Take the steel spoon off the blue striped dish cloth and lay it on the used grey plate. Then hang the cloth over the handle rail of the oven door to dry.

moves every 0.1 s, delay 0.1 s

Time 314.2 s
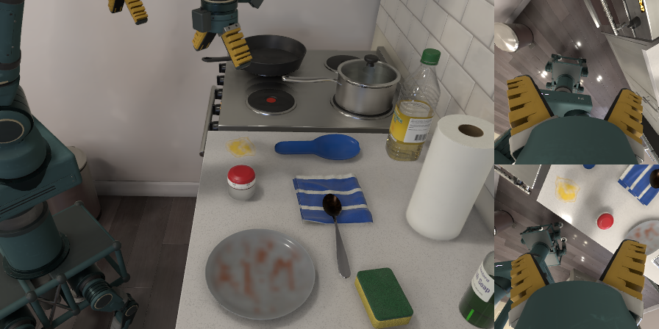C537 R489586450500600500570500429087e410528421 L422592529500600500570500429087e339527523

hold
R502502498500499500500
R506505494500498500493
R513510487499495500500
R520517479498491499492
R526523473498489499500
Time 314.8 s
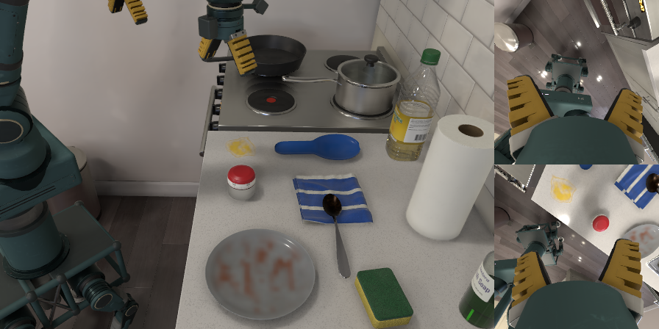C537 R493589446500600499574499433077e412528421 L421592529500600500570500429087e339527523

R530525468498488499492
R531526467497487499500
R531527466497486498492
R531527467497486498500
R532527467497486498492
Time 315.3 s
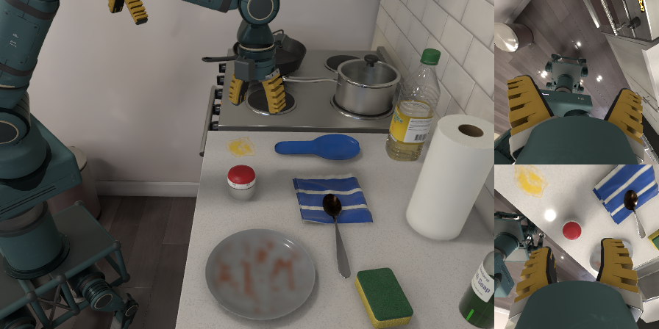C537 R511604428503600494589495455061e427537424 L421592529500600500570500429087e339527523

R532526468497486498500
R531526468497486498491
R531526468498487499500
R532527467498487499492
R531527468497487498500
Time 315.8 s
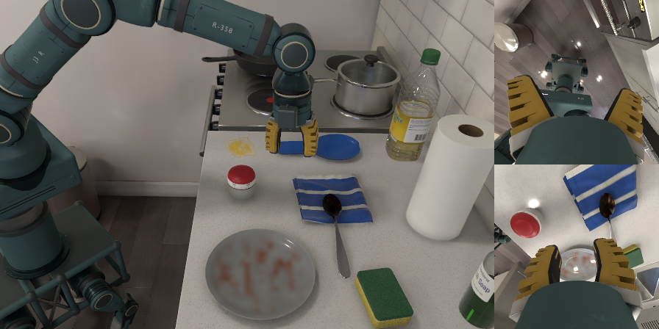C537 R528618410507599491597492479041e443552422 L422592529500600500570500429087e339527523

R531528468497487498494
R531531472497488498500
R531536477497490499497
R527538484498493499500
R523538490498496499500
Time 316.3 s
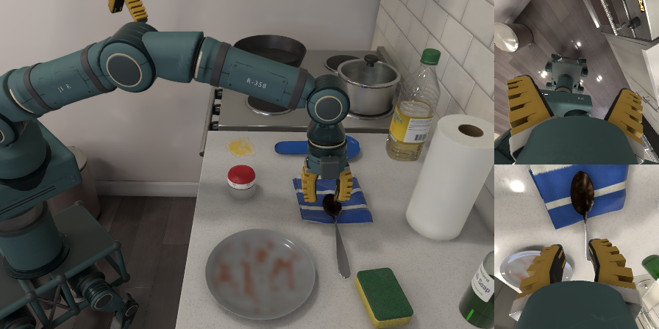C537 R544636397510599488599490499036e457577417 L422592529500600500570500429087e339527523

R518531495
R512521500499500499500
R505511501499500499500
R502503501
hold
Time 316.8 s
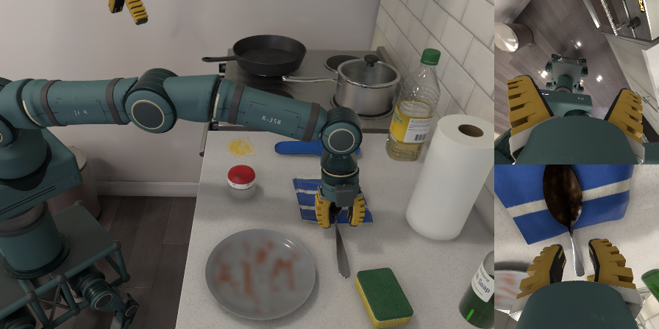C537 R550646396511598486599489501036e461593417 L422592529500600500570500429087e339527523

R500501500
hold
hold
R500499500500500500493
R500501499
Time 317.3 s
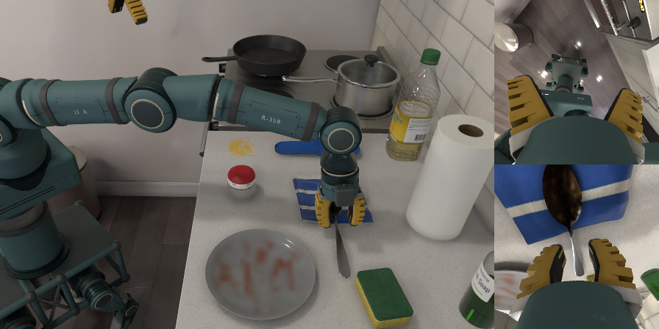C537 R550646396512598486599488501036e461592418 L421592529500600500570500429087e339527523

R500503498500500500488
R500504498
R499505498500501501487
R499505498
R500505498500500500496
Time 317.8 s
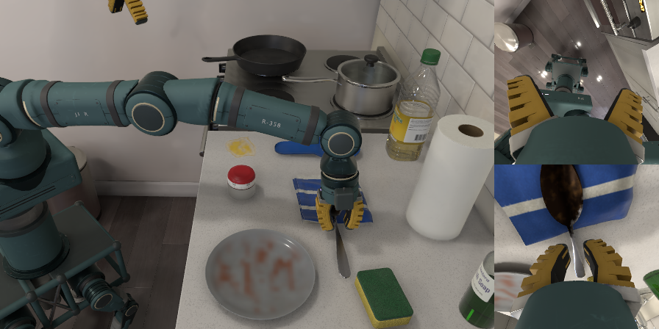C537 R550648395511598486599489500022e462595417 L422592529500600500570500429087e339527523

R500505499
R500505499500500500497
R500505500
R500506500
R500505500
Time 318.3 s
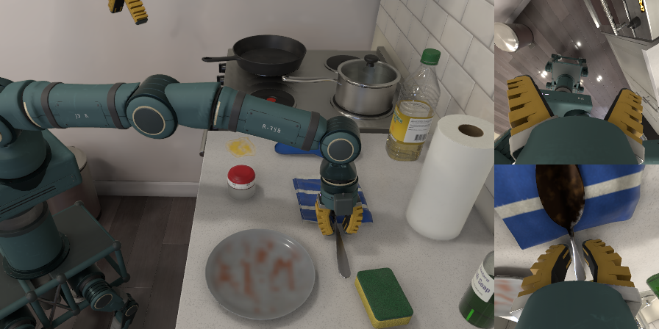C537 R550651394511598486599489500019e462596417 L422592529500600500570500429087e339527523

R500505500
R500505500
R500500500
hold
hold
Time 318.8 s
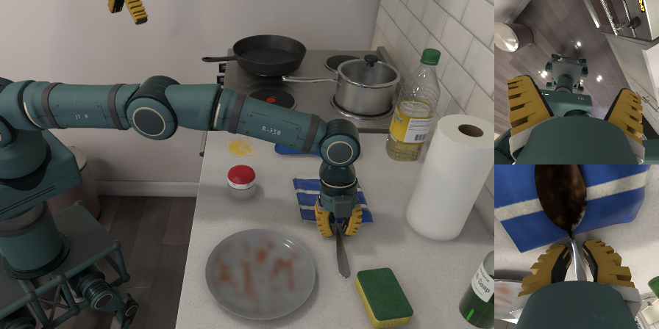C537 R550652394511598486599489500020e462596417 L422592529500600500570500429087e339527523

hold
hold
hold
R500501500500500500491
R500501500500500500487
hold
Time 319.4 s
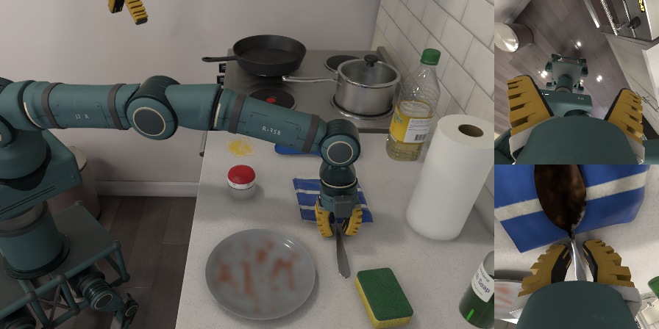C537 R550652394511598486599489500019e462596417 L422592529500600500570500429087e339527523

hold
hold
hold
hold
hold
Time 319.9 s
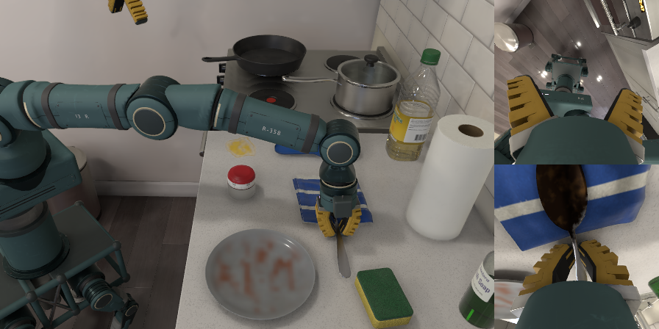C537 R550652394511598486599489500007e462596417 L422592529500600500570500429087e339527523

hold
hold
R500496500
R500490500
R498480500
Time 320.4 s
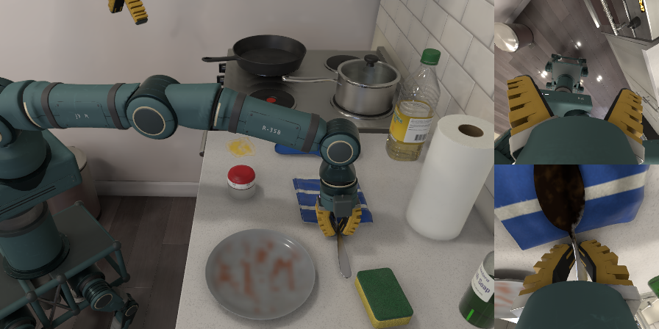C537 R550650394511598486599489500006e462595417 L422592529500600500570500429087e339527523

R495474500
R494477500
R496487500
hold
hold
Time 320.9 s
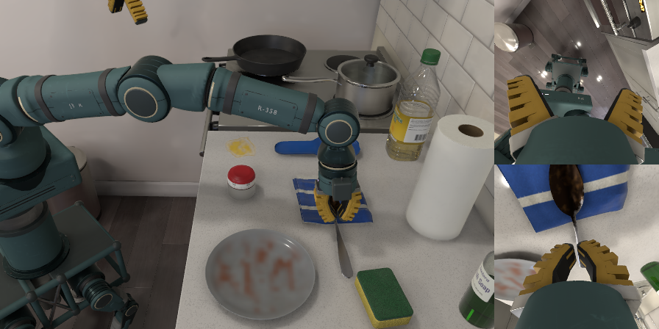C537 R548641394511598486599489500005e460586417 L422592529500600500570500429087e339527523

R501504500503500499517
R502508500507500498521
R503512499511500498500
R504515499512500497500
R503515500510500497500
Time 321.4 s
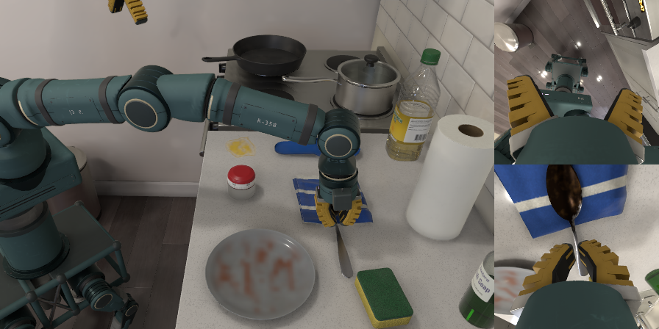C537 R549645394513599498599487499017e460590414 L422592529500600500570500429087e339527523

R501514500509501499496
R499511500507503501500
R497510500505506502491
R495505501504509504500
R493501501503511505494
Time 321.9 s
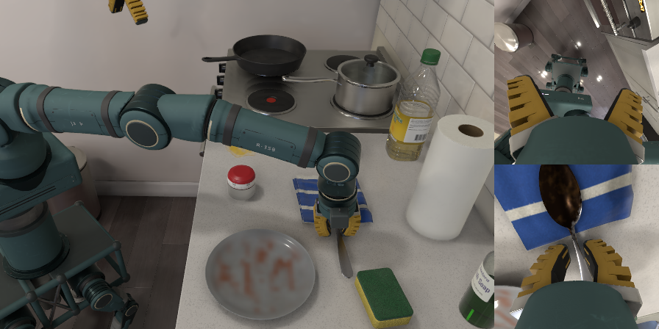C537 R548651394513599510599488491021e460597410 L422592529500600500570500429087e339527523

R494501501502510504500
R496500501502508503500
hold
R499501500500501501500
hold
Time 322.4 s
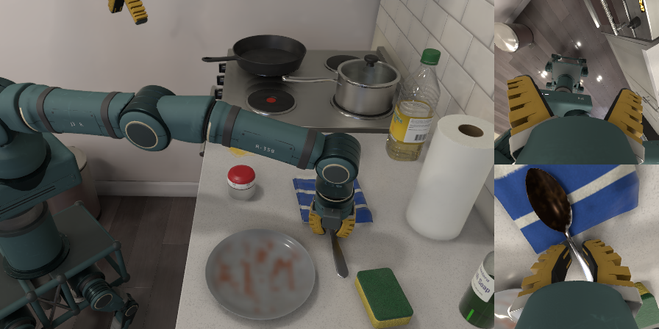C537 R546651395509599512597494477018e460598410 L422592529500600500570500429087e339527523

hold
R499500500500499500500
R498500499500494500500
R496500498500488500500
R495500498500483501500
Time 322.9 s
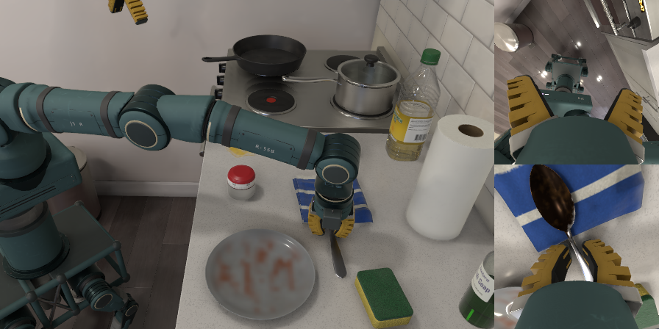C537 R545652394507599513599495486018e460597409 L422592529500600500570500429087e339527523

R495500499500483501500
R496502500500487501500
R497503500500491500500
R499505500
R500506499500499500491
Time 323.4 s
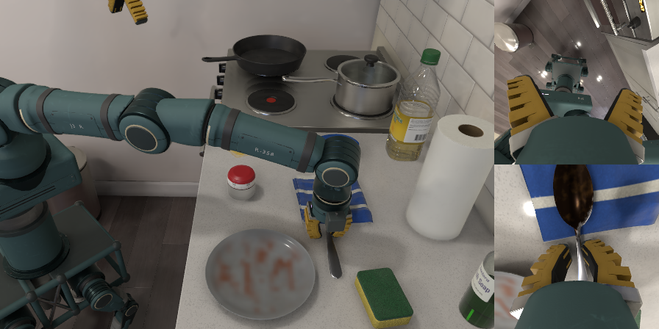C537 R543652394504599514600495507018e460598409 L421592529500600500570500429087e339527523

R500500500
hold
hold
hold
hold
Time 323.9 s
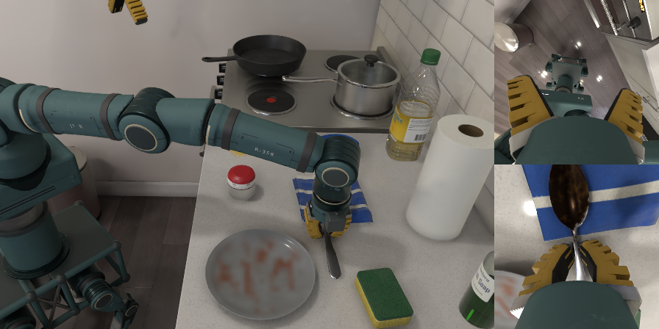C537 R543652394503599514600496507011e460598409 L421592529500600500570500429087e339527523

hold
R500500500500500500496
hold
hold
hold
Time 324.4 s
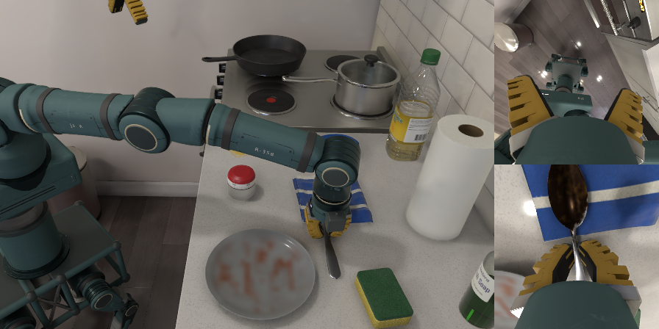C537 R543652394503599514600496507008e460598409 L422592529500600500570500429087e339527523

R500500500500500500497
R500500500500500500504
hold
hold
R500498500
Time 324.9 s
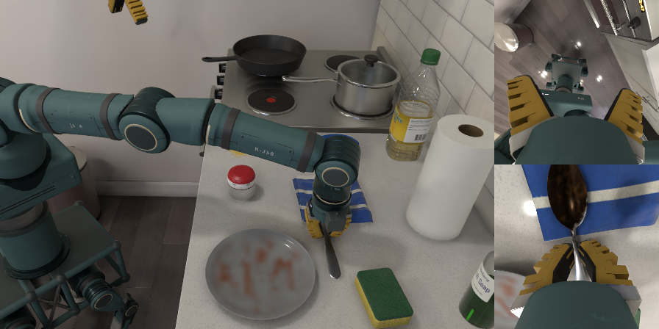C537 R543652394503599514600496507007e460598409 L422592529500600500570500429087e339527523

R500493500
R499484500
R497476500
R496475500
R497481499
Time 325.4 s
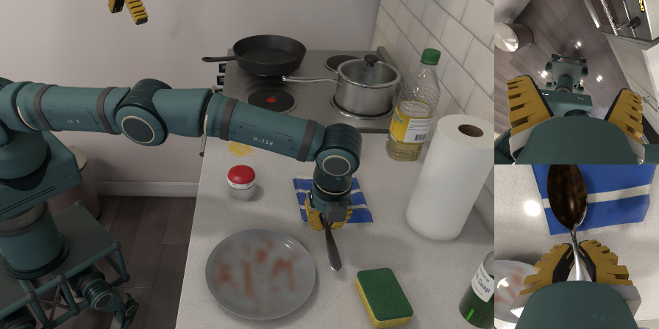C537 R542644394504599514600495507007e459594409 L422592529500600500570500429087e339527523

R498489500
hold
R500499500
hold
hold
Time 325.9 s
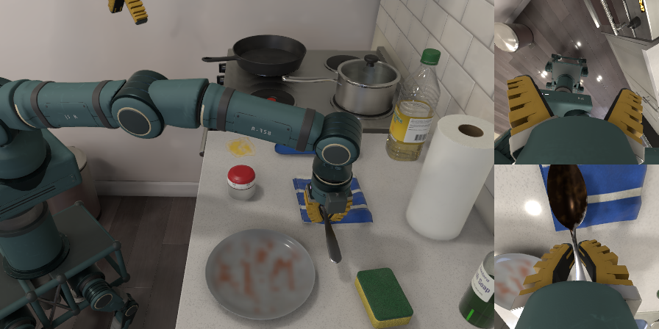C537 R542640394503599514600496507007e458590409 L422592529500600500570500429087e339527523

R496500496499500500500
R491499491
R483498483498500500500
R475499477498500500500
R469498471497500500500
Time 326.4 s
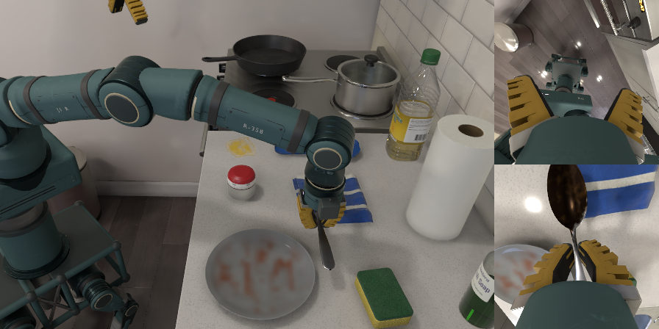C537 R535640387503599511600496507007e453578405 L422592529500600500570500429087e339527523

R465498467497500500500
R463498466497500500500
R464499466497500500500
R467499469497500501500
R472500474497500501500
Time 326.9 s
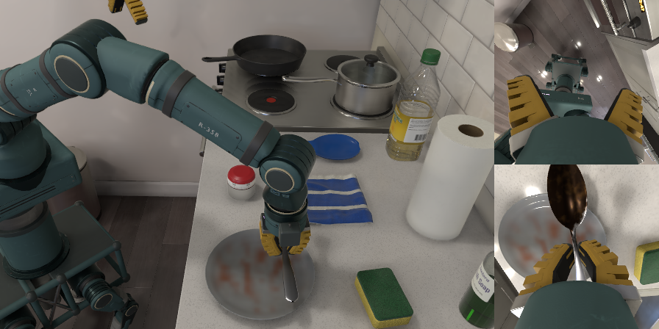C537 R517640369504600506600496507007e442562398 L422592529500600500570500429087e339527523

R481503482
R490505491499500500500
R496504496
hold
hold
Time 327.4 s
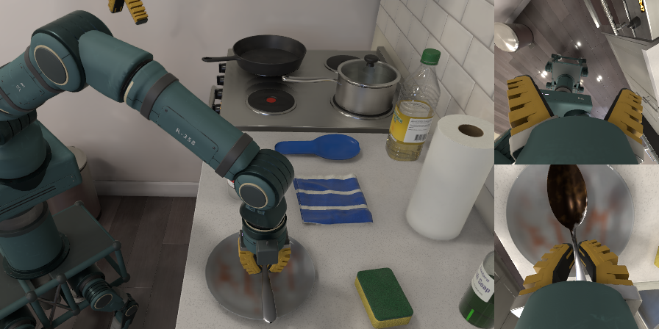C537 R511641364503600504600496508007e439560396 L422592529500600500570500429087e339527523

hold
hold
hold
R501500501
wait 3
R499503499501500501500
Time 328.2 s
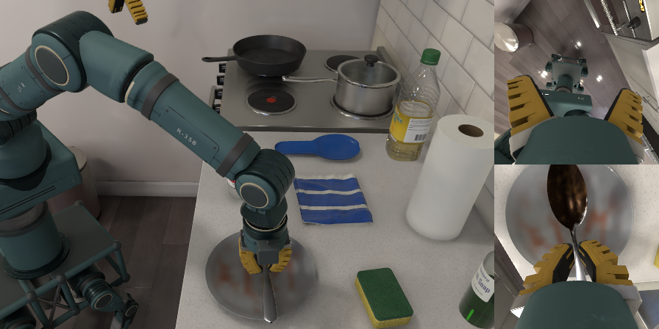C537 R511641364503600504600496508007e439560396 L422592529500600500570500429087e339527523

R499508499503500502500
R498514499505500502500
R497517498506500503500
R498514498
R499509500501500501520
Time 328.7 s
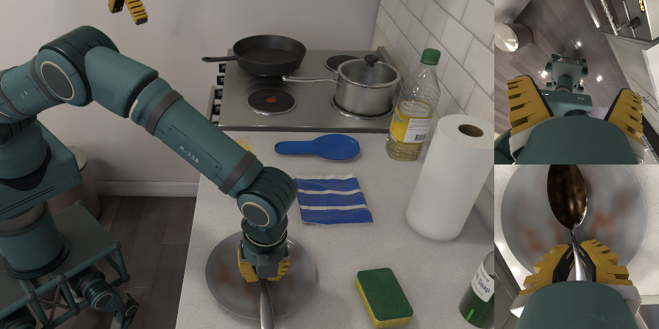C537 R511648363499599511600500508007e442566393 L422592529500600500570500429087e339527523

R500504500
hold
hold
hold
hold
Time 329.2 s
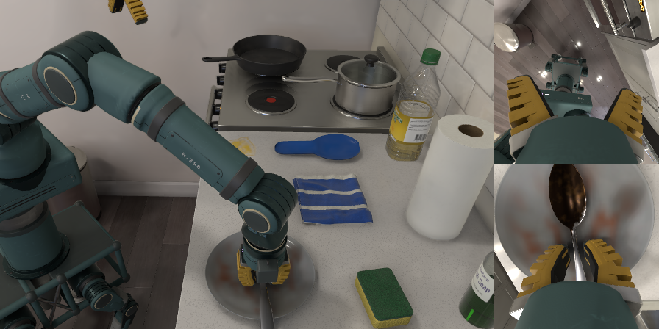C537 R511649363499599511600500508028e442567393 L422592529500600500570500429087e339527523

hold
hold
R500494500
R500487501500501500500
R504478506498504499500
R509473512495508499503
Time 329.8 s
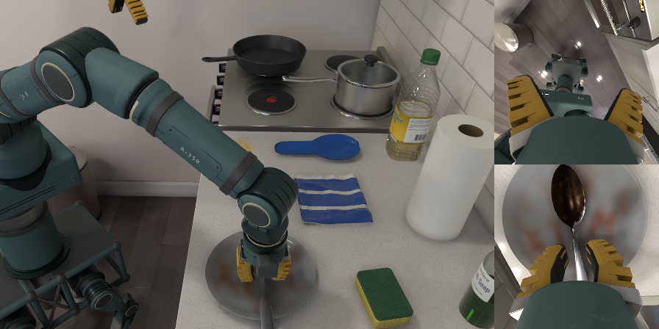C537 R511645364499599510600500506028e441565393 L422592529500600500570500429087e339527523

R513477519495512499500
R514487523496515499500
R514495524498517500500
R515498525499518500500
R514500524500519500500
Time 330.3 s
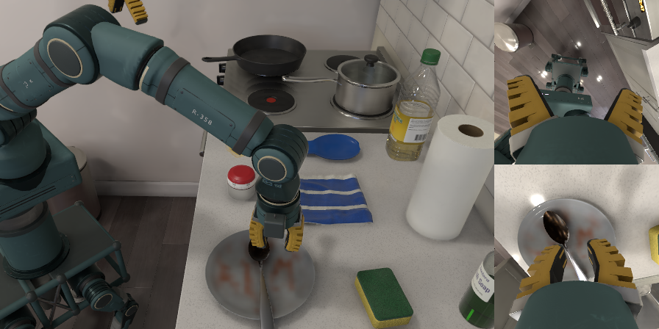C537 R517637375502600503598498480033e442560401 L422592529500600500570500429087e339527523

R513501524500518500500
R512501523500518500500
R512501523501518500500
R513501523501518500500
R513501522500518500500
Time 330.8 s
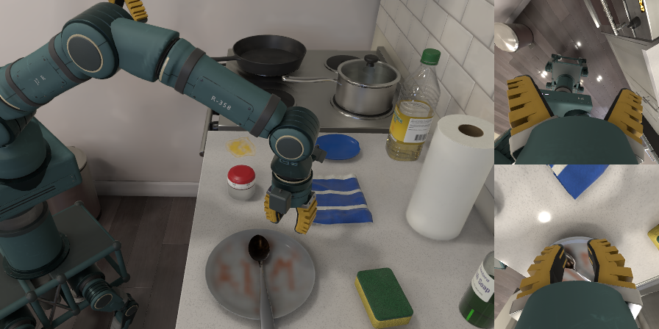C537 R524637388503600503585499448033e445561408 L422592529500600500570500429087e339527523

R512501523500518500500
R512501523501518500500
R513501523501518500500
R513501523500518500500
R513501523500518500500
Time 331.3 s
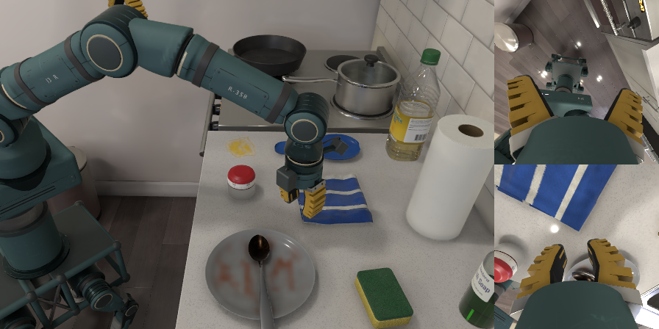C537 R531638400504600502563499423033e450564415 L422592529500600500570500429087e339527523

R512501523500518500500
R513501524500518500500
R513501523500517499500
R510501519501514499500
R507500513501510500500
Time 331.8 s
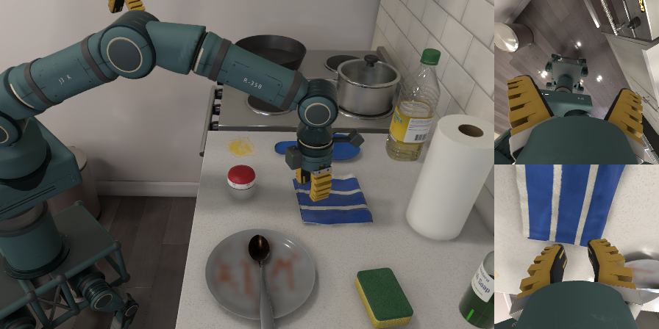C537 R538638413505600501535499406033e454568423 L422592529500600500570500429087e339527523

R504500507500505500500
hold
R500500501500500500500
hold
R501501499
R506504499500503500500
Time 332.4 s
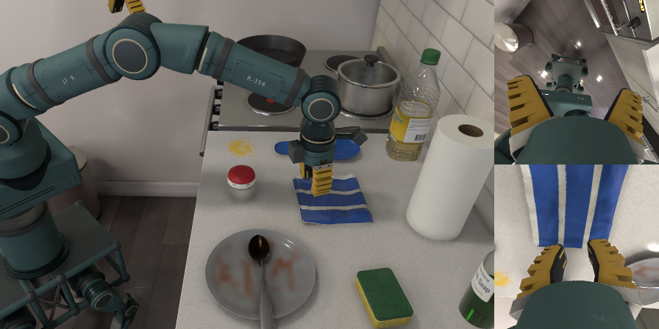C537 R539638416505600501528499404033e455570426 L422592529500600500570500429087e339527523

R512507499500507499503
R520513499500512499500
R525518498500515499500
R520524499500512499500
R513526499500507499500
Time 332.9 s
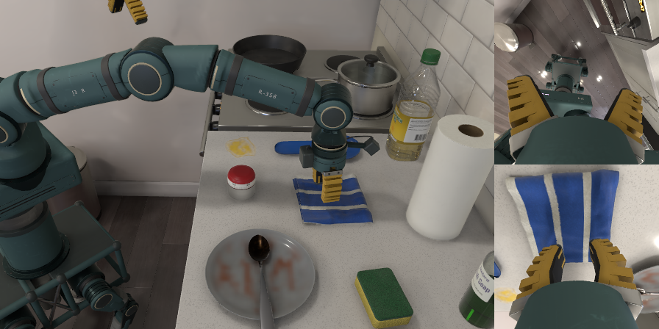C537 R547643415506600500513499401038e460584426 L421592529500600500570500429087e339527523

R506519499500503499497
R502513500
R501506501
R500504501500500500490
R500504501
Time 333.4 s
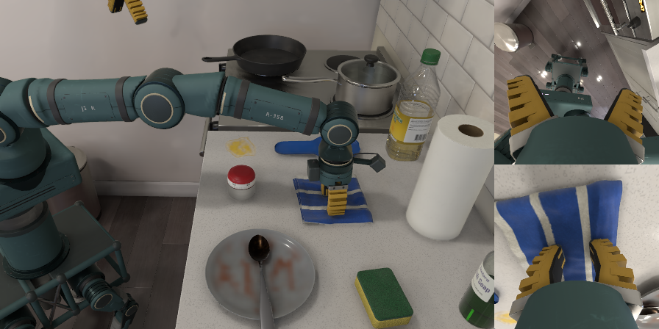C537 R550651415508600500506499400037e463596426 L421592529500600500570500429087e339527523

R500504502
hold
R500504502
R500504501500500501490
R500504501500500501490
